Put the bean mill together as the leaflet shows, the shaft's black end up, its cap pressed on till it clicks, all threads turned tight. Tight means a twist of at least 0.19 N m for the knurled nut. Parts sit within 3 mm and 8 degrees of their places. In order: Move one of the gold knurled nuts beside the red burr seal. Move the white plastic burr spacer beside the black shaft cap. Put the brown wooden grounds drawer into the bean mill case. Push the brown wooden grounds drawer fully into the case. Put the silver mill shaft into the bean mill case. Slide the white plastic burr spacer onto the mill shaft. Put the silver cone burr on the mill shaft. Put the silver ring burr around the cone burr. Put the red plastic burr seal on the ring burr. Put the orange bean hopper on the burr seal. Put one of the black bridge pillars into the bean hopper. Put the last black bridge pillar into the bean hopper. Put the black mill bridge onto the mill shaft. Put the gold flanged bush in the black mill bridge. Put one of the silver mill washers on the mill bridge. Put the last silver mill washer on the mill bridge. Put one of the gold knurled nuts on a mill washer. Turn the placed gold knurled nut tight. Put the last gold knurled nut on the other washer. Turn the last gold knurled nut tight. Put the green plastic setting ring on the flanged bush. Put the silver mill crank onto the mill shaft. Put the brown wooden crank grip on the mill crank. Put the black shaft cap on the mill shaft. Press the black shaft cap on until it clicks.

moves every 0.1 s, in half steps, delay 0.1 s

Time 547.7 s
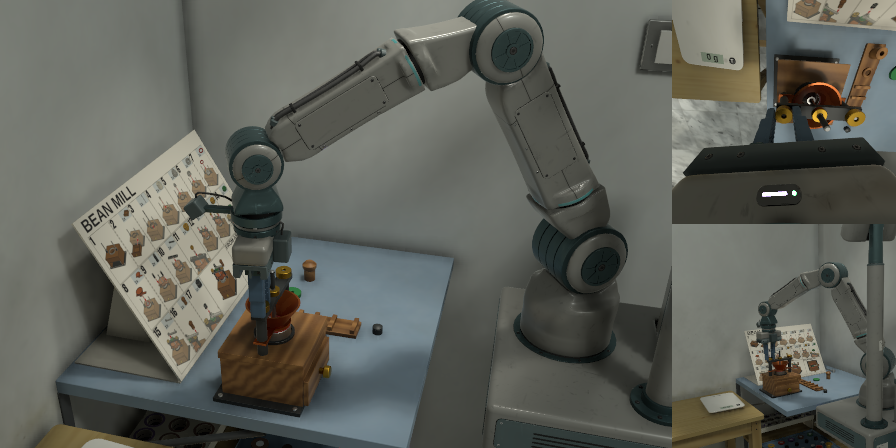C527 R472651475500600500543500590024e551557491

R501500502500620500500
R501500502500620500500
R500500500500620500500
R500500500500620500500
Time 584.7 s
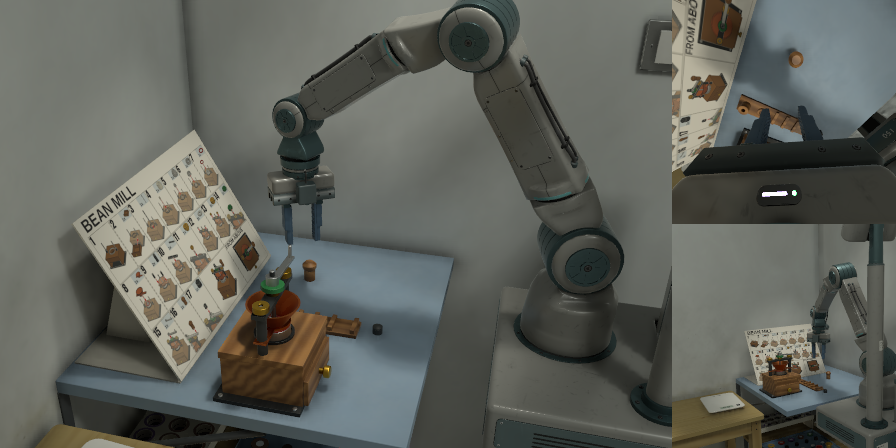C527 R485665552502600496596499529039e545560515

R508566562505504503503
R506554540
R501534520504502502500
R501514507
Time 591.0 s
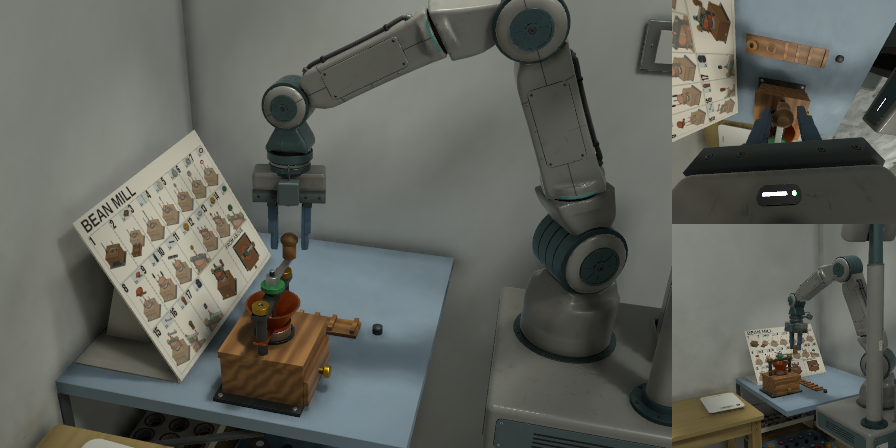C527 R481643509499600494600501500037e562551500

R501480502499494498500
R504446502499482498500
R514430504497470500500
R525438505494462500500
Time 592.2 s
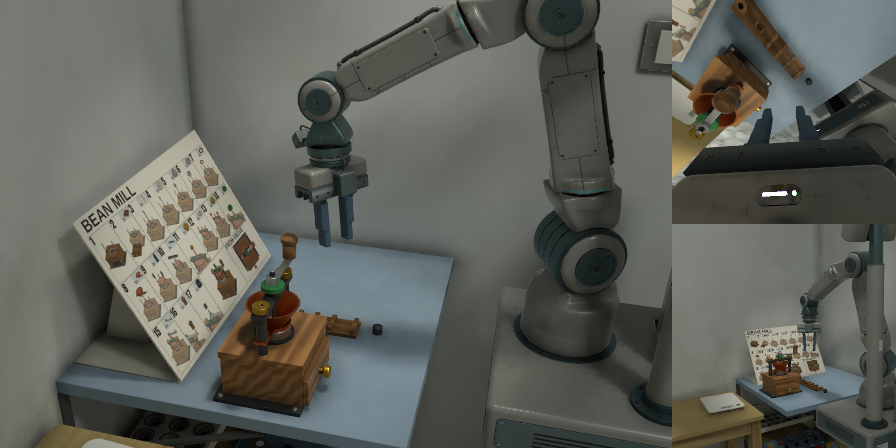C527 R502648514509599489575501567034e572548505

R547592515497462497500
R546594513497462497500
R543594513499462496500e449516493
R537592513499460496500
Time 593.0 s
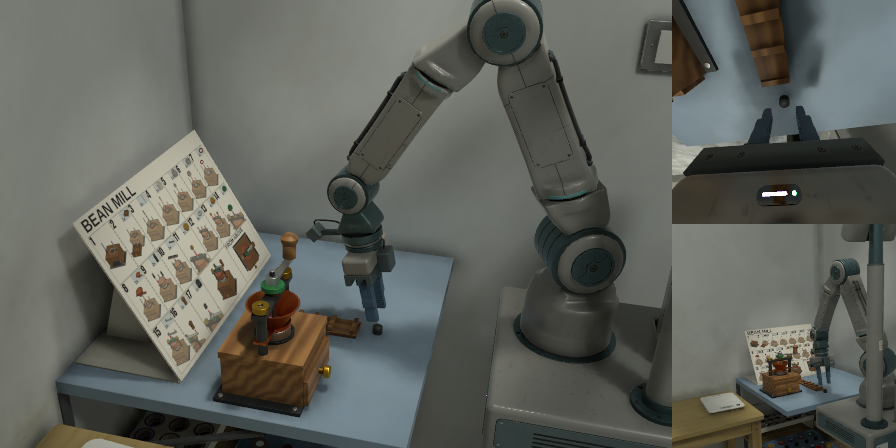C527 R518684519520598494529500596034e554554505

hold
R498498501500500500500
R500498500
R500506500
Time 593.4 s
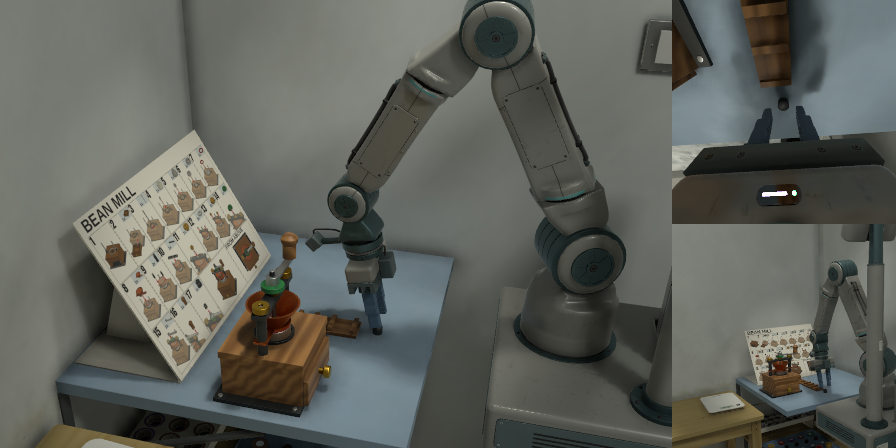C527 R518684519520598494526500597034e553555505

R498520501
R498526501
R500524500
R500514500
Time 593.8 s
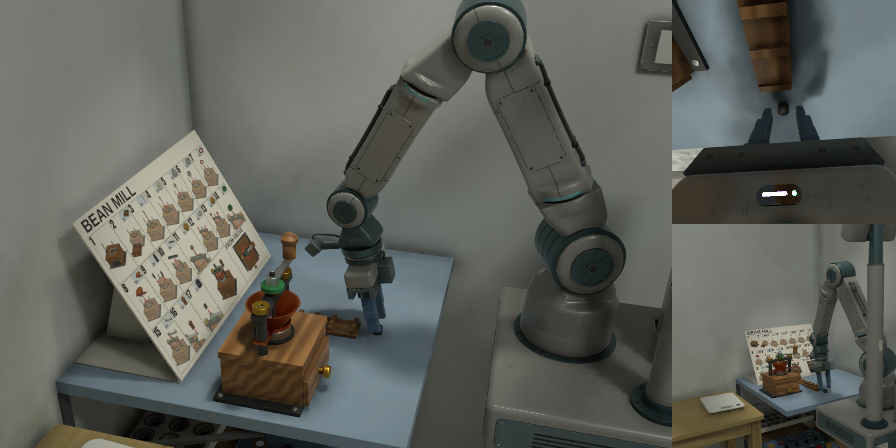C527 R518688519521598494526500597034e549557505

R500506500
hold
hold
R499500498500500500466
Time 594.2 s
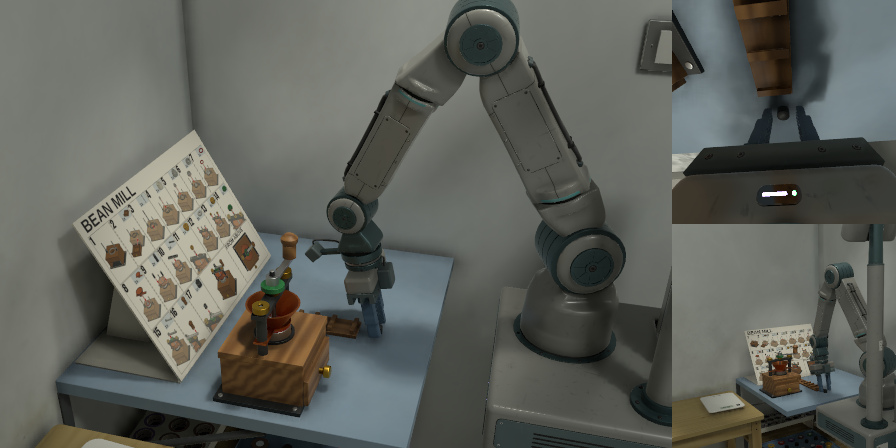C527 R518690519520598494526500597034e549557505

hold
R500500500
hold
R499480498
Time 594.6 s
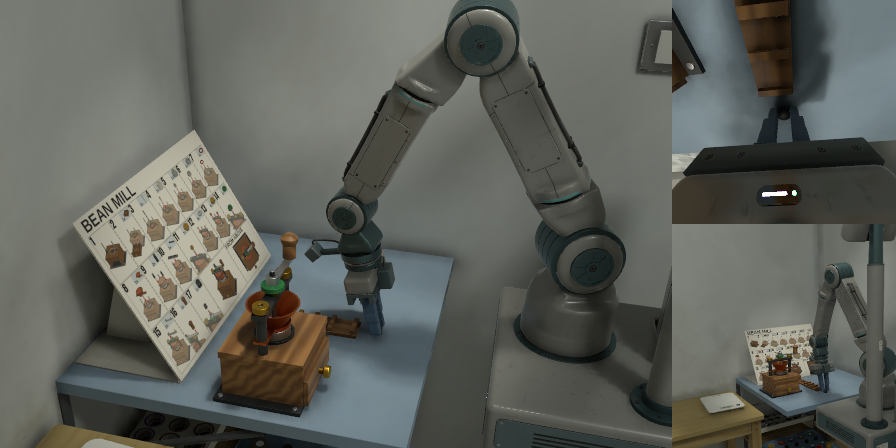C527 R518690519521598494526500597017e549557505

R497442497
R491412492
R483398486
R470398478
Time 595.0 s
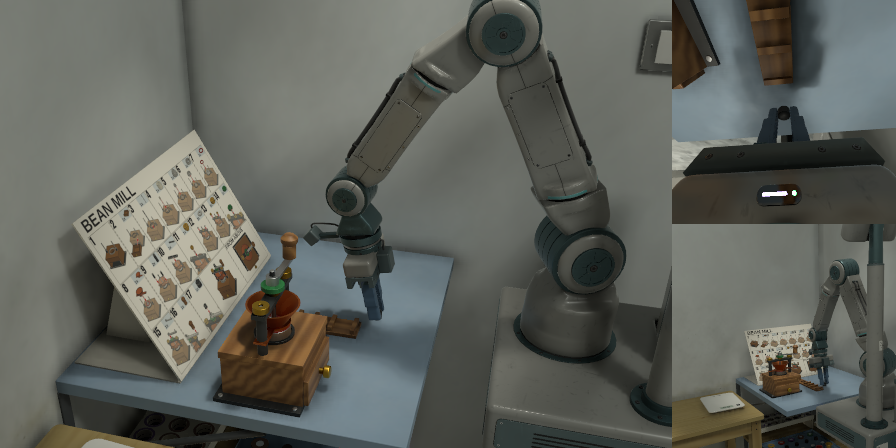C527 R517676518520598494526500597017e562551504

R462400472
R454406465
R446412459
R438420453
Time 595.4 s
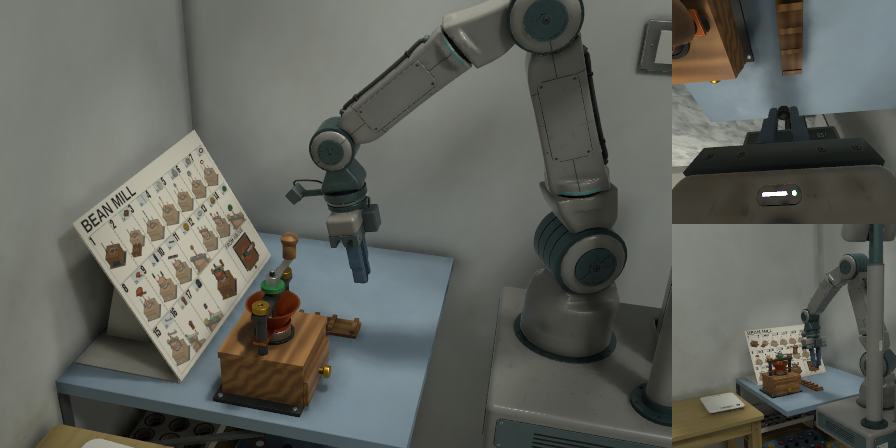C527 R508655512520598495526500597017e568549503

R433428447
R428436444
R422446440
R418460439
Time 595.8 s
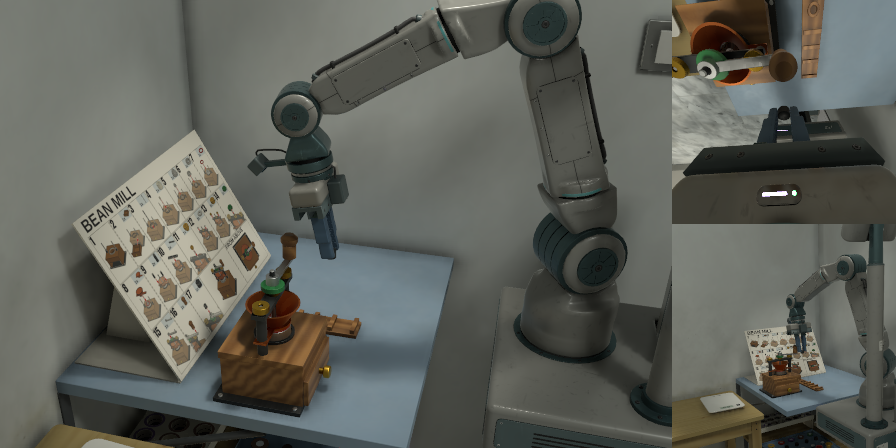C527 R493640501521598495526500597017e562551500

R418476439
R431494448498498501500
R456514464
R480520483
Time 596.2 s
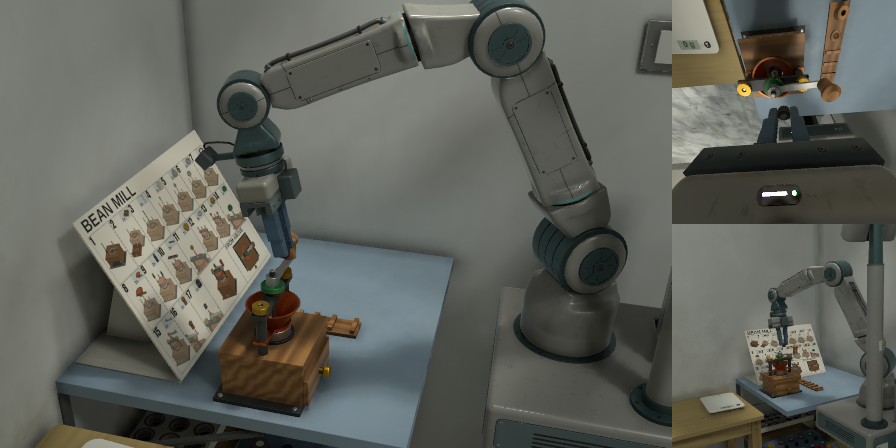C527 R477637488521598494525500597017e550557496

R493512495
hold
hold
R498500501
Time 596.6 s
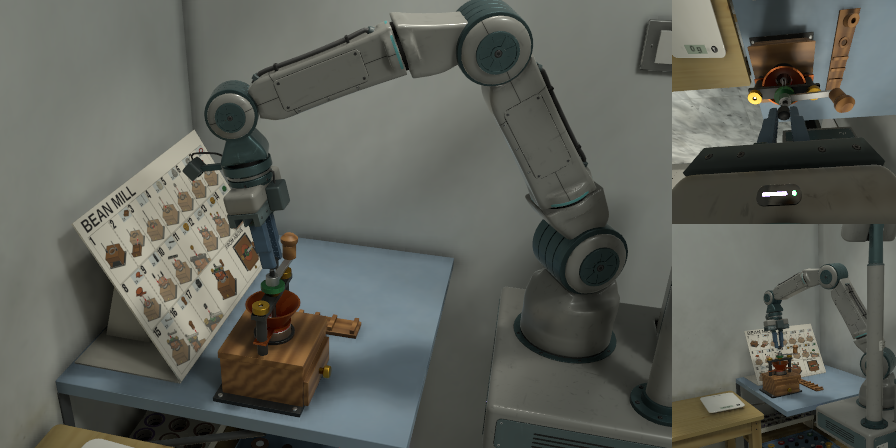C527 R476638488520598494525501597017e549557495

R495504504
R495506504
R497508503
R500510500
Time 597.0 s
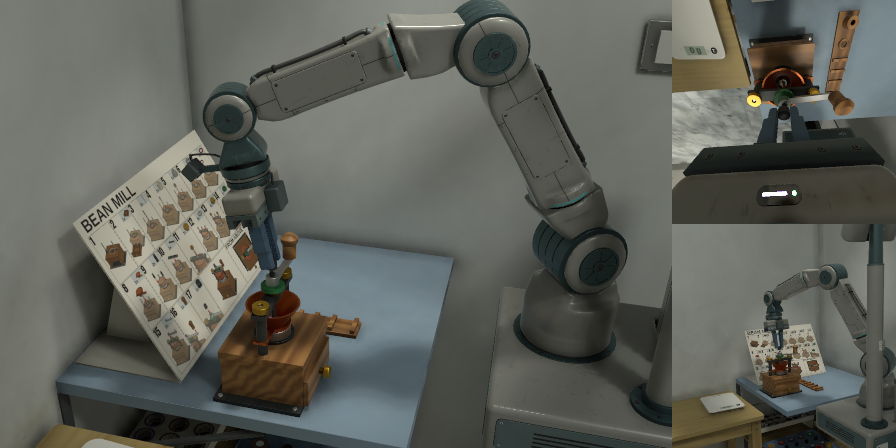C527 R475639488520598494525501597017e548558495

R500512500
R500510500
R502510499
R502510499
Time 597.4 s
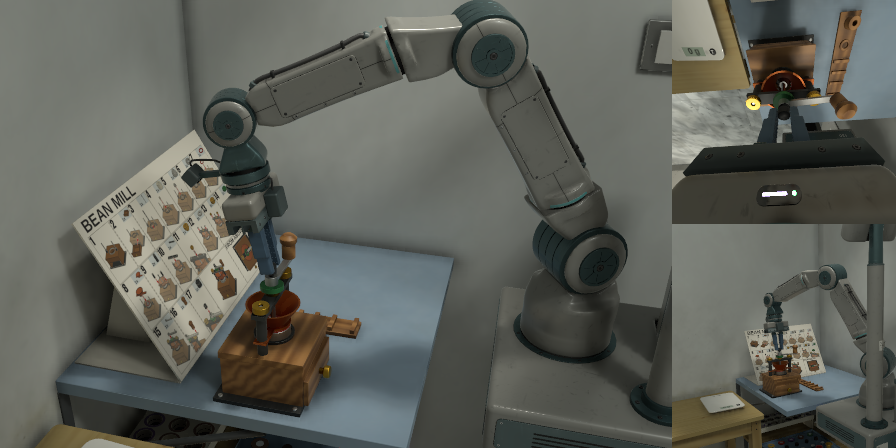C527 R475641488520598494525501597017e548558495

R502510499
R500512500
R500516500
R500518500
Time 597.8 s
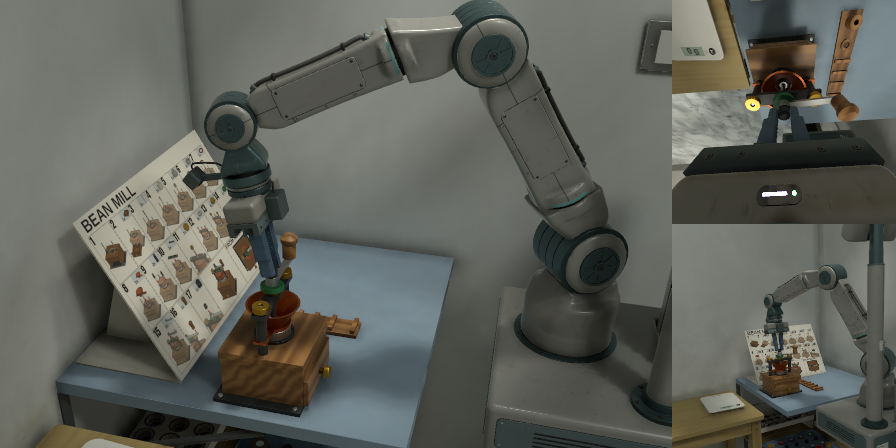C527 R475642488520598494525501597017e547558495

hold
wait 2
R500510500
R500506500502500499510
R500504500502500499509
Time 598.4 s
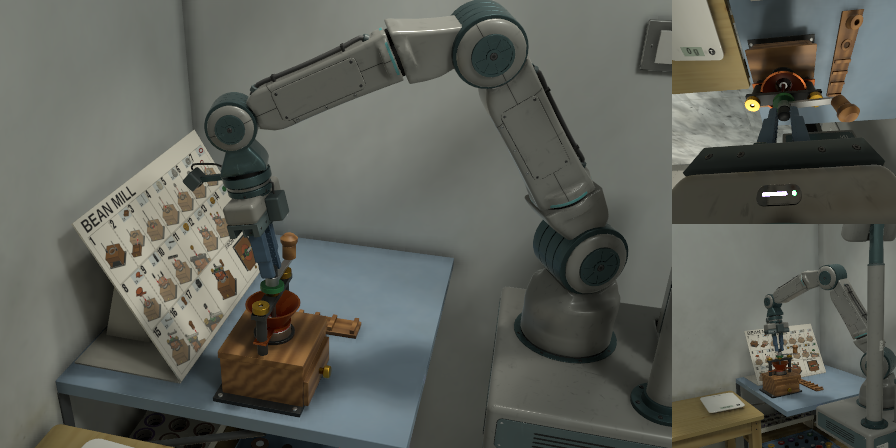C527 R475642488520598494525501597019e547559495

hold
hold
R498496501501500504500
R497488500506500522500
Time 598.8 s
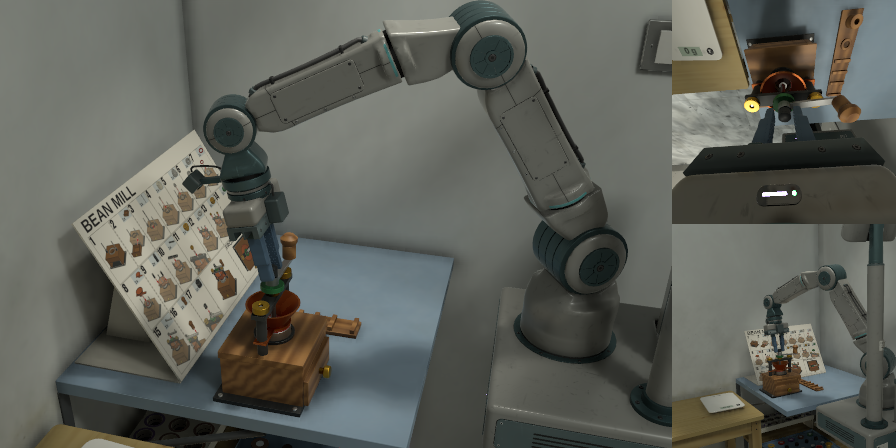C527 R475643488521598495525500597026e548558495

R500476500510500539500
R503474500508500530500
R501482502502500511500
R496494501
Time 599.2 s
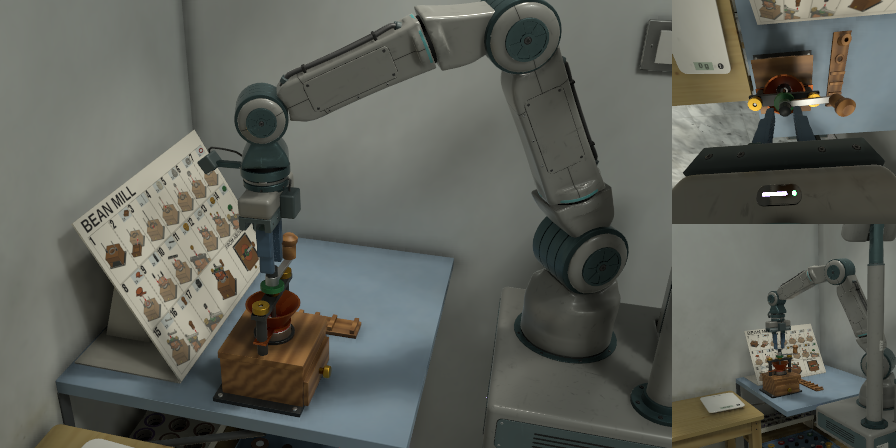C527 R476639488501600500525500597026e558553496

R500496500500500500474
R502502499
R500506500
hold
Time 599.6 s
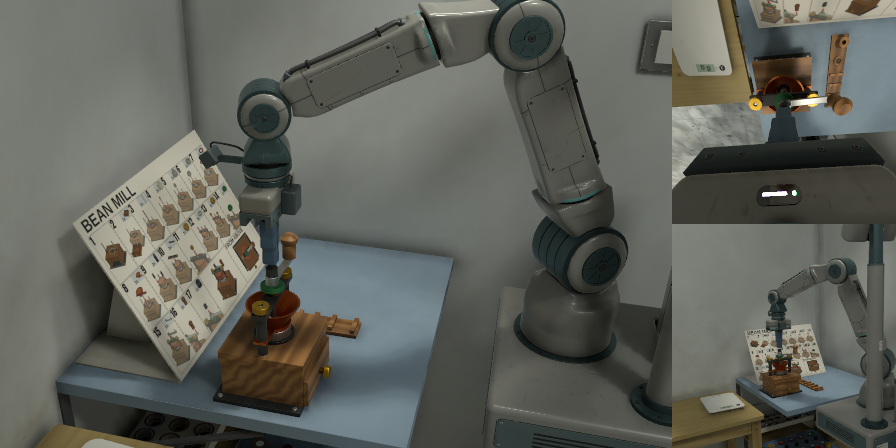C527 R475639488501600500525500597000e558553496

hold
R500500500
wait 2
R500506500
R500512500
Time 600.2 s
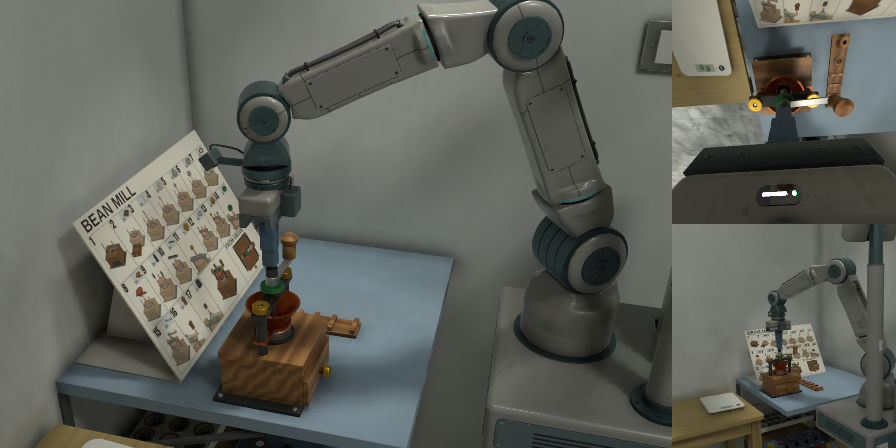C527 R475639488501600500525500597000e558553495

R500514500
R500518500
R500522500
R500528500
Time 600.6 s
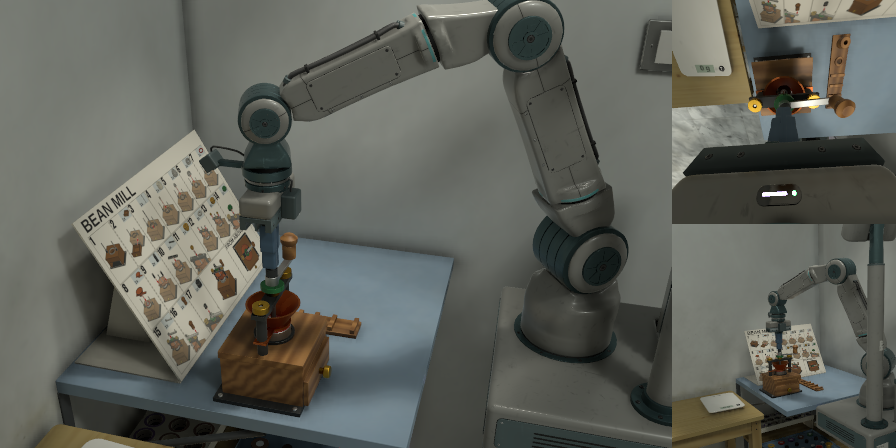C527 R475640488500600500525500597000e558553495

R500534500
R501536502
R501538502
R502540499
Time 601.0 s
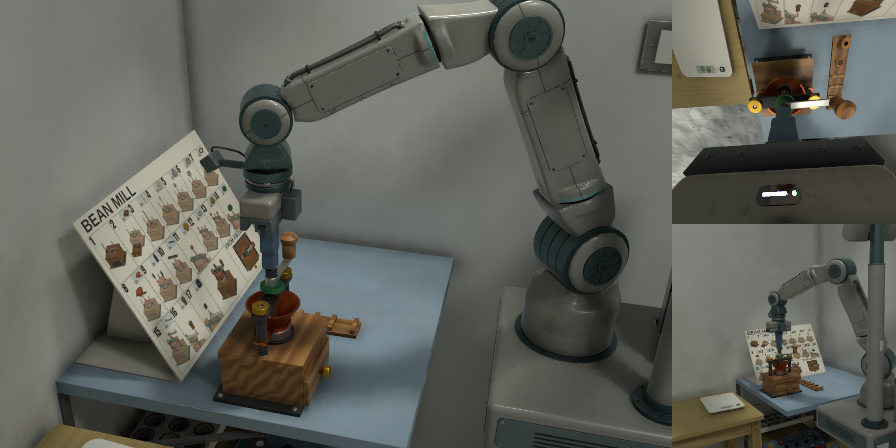C527 R475640488499600500525501597000e558553495

hold
hold
R501542502
hold
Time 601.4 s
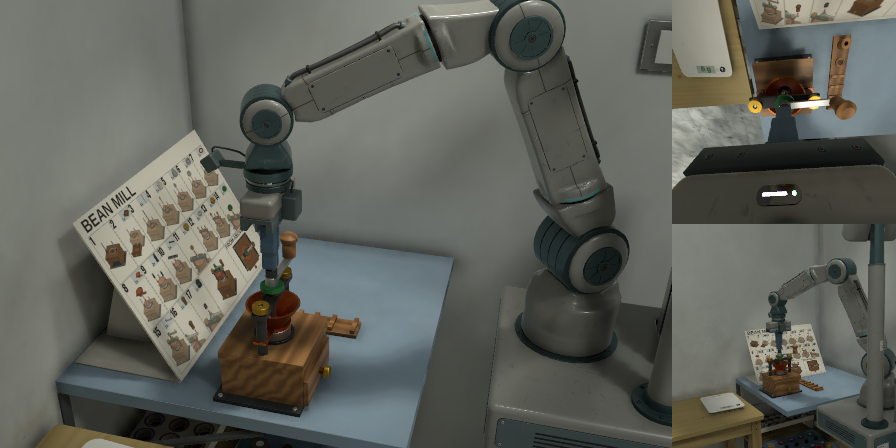C527 R475640488499600500525501597000e558553495

hold
hold
hold
R500502500
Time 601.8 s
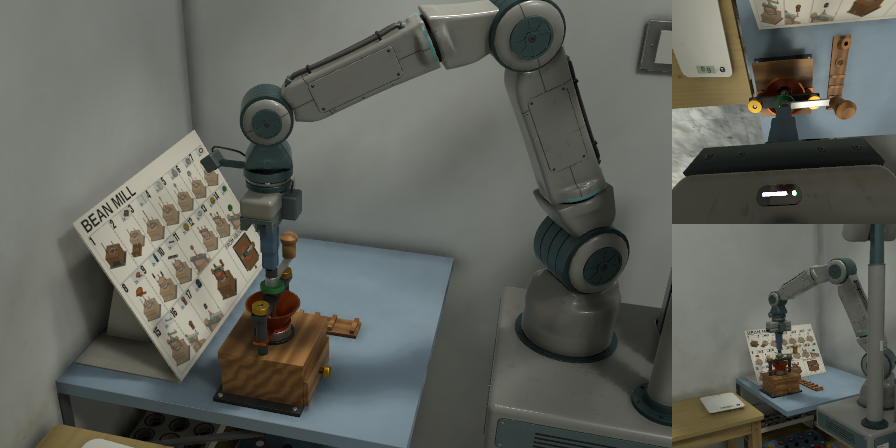C527 R475640488499600500525501597000e558553496

R504464499502500496521
R518430503
R541416507498500501540
R552430508500500500527
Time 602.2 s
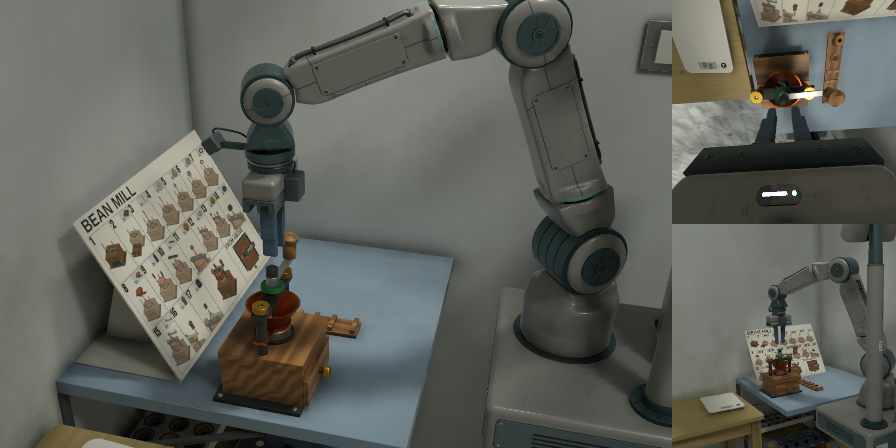C527 R479628489501600500525500597045e564551497

R555448508500500500515
R548464506
R534474505
R515488503
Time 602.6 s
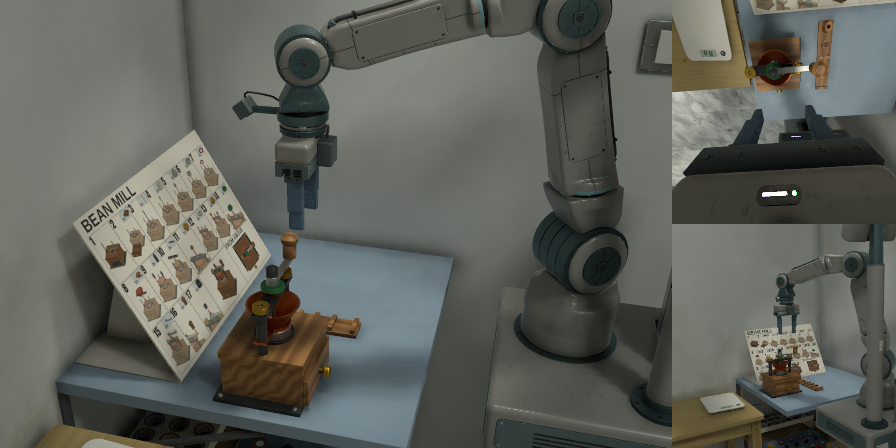C527 R489619490500600500525500597060e575547501

hold
hold
hold
hold
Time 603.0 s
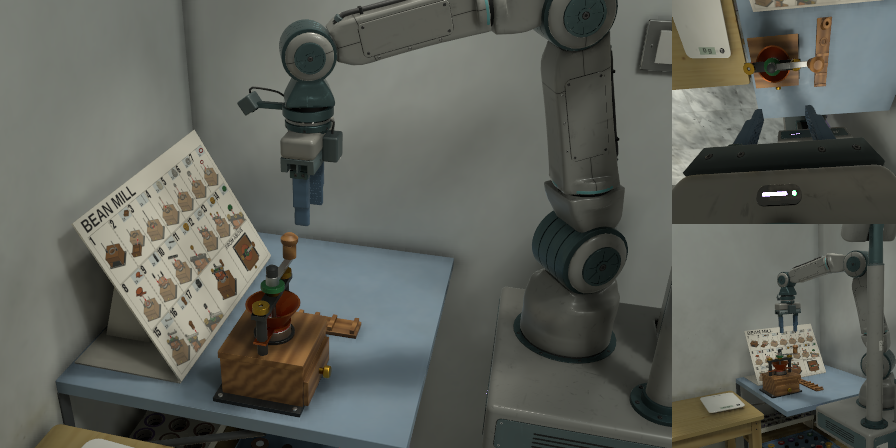C527 R490619490501600500525500597060e576547501

hold
hold
hold
hold
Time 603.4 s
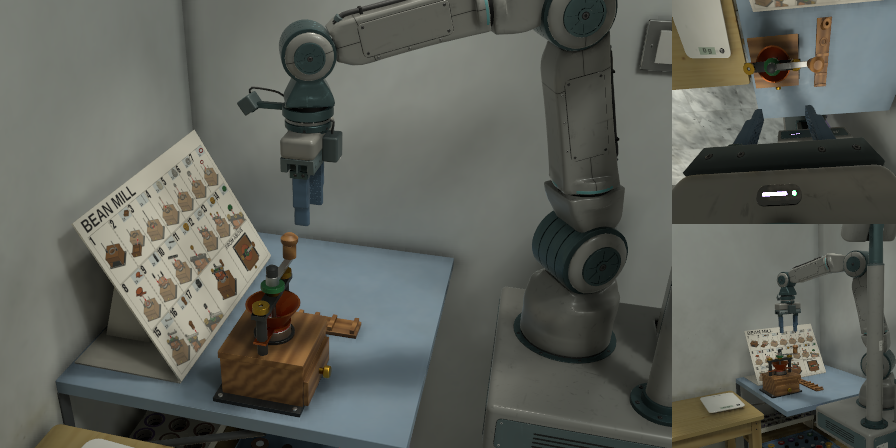C527 R490619490501600500525500597060e576547501

hold
hold
hold
hold
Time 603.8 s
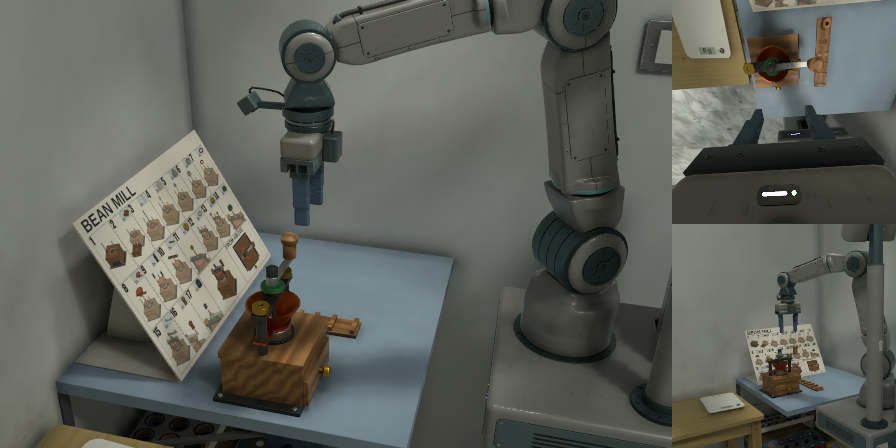C527 R490619490501600500525500597060e576547501

done
